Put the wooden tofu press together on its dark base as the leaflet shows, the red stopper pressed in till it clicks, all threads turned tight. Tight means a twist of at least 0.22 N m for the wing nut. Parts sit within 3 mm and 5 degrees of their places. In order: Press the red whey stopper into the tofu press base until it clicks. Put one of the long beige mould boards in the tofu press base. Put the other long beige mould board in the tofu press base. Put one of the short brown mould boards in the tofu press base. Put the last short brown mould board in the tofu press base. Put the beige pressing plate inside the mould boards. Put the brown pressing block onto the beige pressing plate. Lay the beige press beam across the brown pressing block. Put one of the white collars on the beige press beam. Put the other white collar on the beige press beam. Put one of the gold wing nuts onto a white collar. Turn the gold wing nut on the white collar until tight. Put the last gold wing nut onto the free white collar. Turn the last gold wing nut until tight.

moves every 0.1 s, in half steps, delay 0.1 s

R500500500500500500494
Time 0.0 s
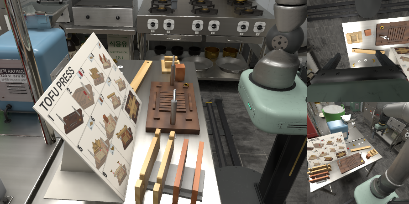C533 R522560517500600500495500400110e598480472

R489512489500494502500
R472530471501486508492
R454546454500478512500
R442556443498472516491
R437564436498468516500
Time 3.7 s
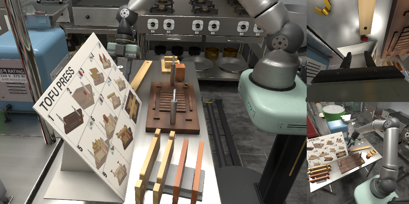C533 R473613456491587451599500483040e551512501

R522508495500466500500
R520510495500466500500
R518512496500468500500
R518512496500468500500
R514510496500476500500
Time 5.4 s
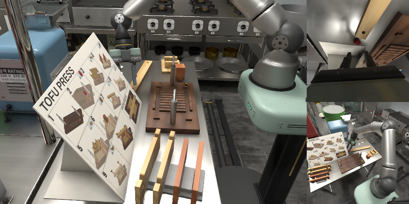C533 R479619454511587451598500522040e546519503

R498550500
R500548500
R502538500
R500526500
R500514500
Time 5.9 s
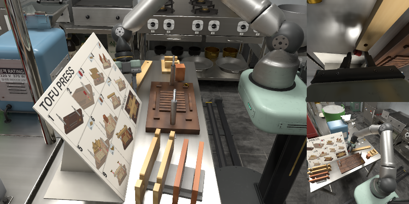C533 R479630454511586451598500522040e542526505

hold
hold
hold
R500500500500500500460
hold
hold
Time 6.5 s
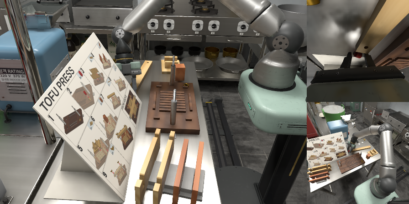C533 R479631454511587451598500522026e542526505

hold
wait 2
R498474500500508500500
R497450504500516500500
R498452531500524500500
R494466561500532500500
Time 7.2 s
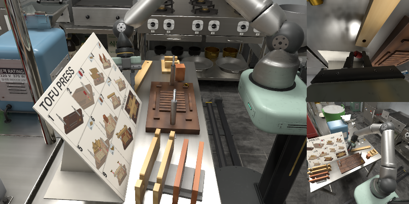C533 R478623457505587450599500511026e547520505

R491480588500536500500
R491492602500538500500
R492500606500538500500
R492502608500536500500
R492500608500536500500
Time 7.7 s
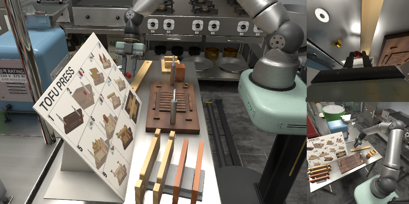C533 R476620484488587452597500476026e557517514

R492502608500538500500
R492508608500538500500
R492516606500536500500
R492524606500536500500
R491528602500538500500
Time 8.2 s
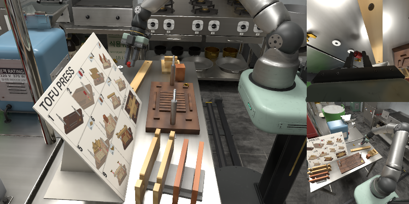C533 R474623514472586458582500443026e563520523

R494528592502534500500
R496526575502526502500
R496522547500516502500
R497518525500510500500
R499510508
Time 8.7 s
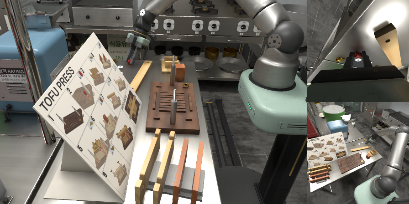C533 R473630531463586466568500427026e564525528

hold
hold
R500500500
R500500500500500500518
hold
hold
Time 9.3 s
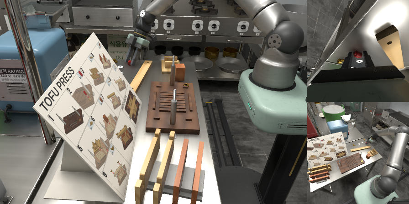C533 R473630531463587466568500427044e564526528

hold
hold
hold
hold
R502496502507494493500
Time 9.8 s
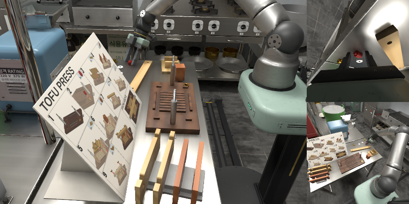C533 R473630531463587466568500427044e564526528

R504492503514488486500
R504486501518484484500
R506486503522482481500
R507484505525482479500
R505484505527482478500
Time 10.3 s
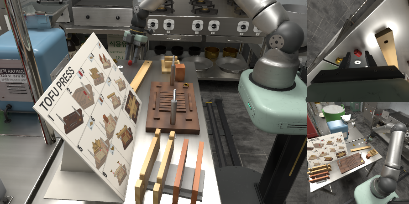C533 R475627532483596479578500437044e556521517

R505482505528482480500
R505484505528480482500
R505482505528480482500
R505482507528482482497
R503482506528482484500
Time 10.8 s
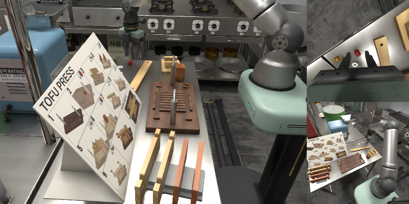C533 R476622534502600503588500453041e548518504

R501482506530480486500
R501484504531480488500
R500486502531482488500
R500488502531482490500
R498490498529482490500
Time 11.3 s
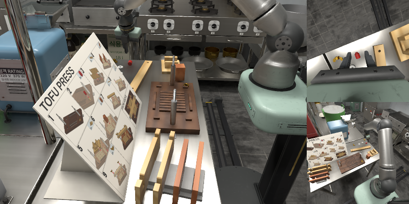C533 R476618535510594532595500470041e544515491

R497492496525486493500
R497496494522488495500
R497496494524486495500
R495498493529484494500
R492500489532482496500
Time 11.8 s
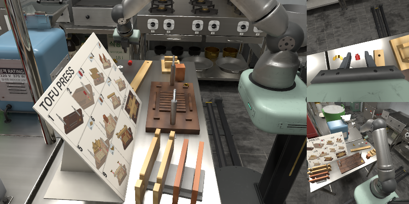C533 R475616534509583556599500483041e540515480

R494498489530482496500
R495498493522486497500
R495500495514492500500
R498500498508496501500
hold
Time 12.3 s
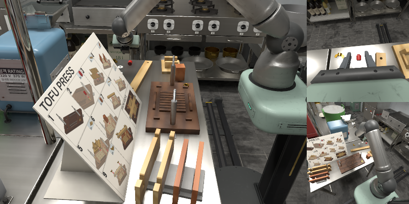C533 R474616532503571570600501495041e538516470

hold
hold
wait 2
R502522500500502498500
R502544500500504498500
R500552500
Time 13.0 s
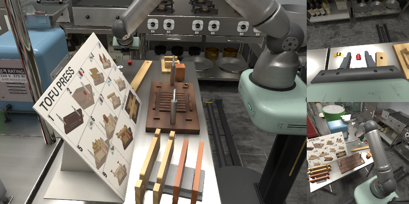C533 R474621532505571570600499493041e535519470

R500546500
R500538500
R500528500
R500514500
hold
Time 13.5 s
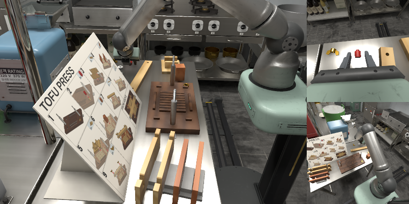C533 R474630532505571571600500493041e532524470

hold
hold
R500500500500502500460
hold
hold
hold
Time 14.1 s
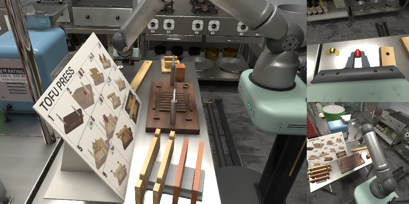C533 R474630532506571570600500492018e531524470

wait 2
R504476497498500500500
R511452494494500501500
R530448486482500502500
R547456476470502502500
R557460472466502502500
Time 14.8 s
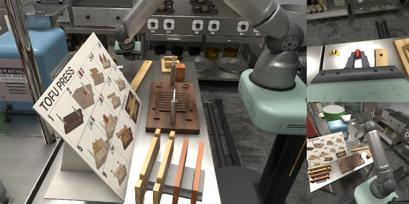C533 R479621530505577564600500492018e541512474

R559462470464502503500
R558464468462502503500
R558464468462502501500
R558468464462502501500
R559474460462502503500
